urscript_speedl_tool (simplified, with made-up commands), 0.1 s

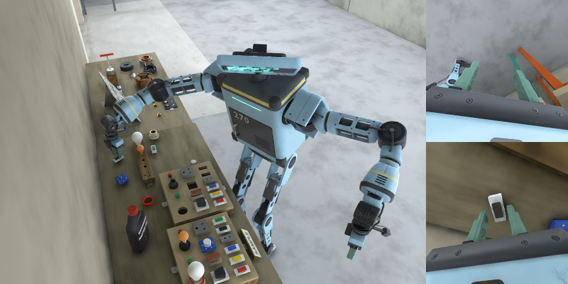R -552 1208 1397, -1 100 1, 79 1 -62, 38. L 517 1150 755, 1 100 -1, -51 0 -86, 68. Base. Camera 1258, -1 63 78, 100 2 0

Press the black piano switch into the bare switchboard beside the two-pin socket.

right: speedl(in_tool([-0.005, 0.004, 0.054, 0.00, 0.00, 0.00]), a=5)
right: rq_move(167)
left: speedl(in_tool([0.000, 0.000, 0.000, 0.00, 0.00, 0.00]), a=5)
left: rq_move(97)
set_base([0.000, 0.000, 0.00])
